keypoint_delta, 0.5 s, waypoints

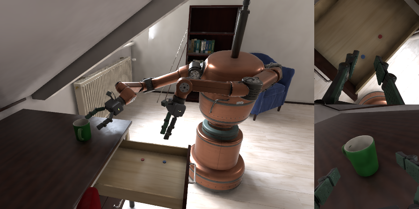R -350 518 886, -69 34 -64, -68 -1 73, 130. L 46 546 831, -32 94 -11, -31 0 95, 41. Camera 742, 0 42 91, 100 -1 0

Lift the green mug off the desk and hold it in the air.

R461512453487501514514501485 L500500500
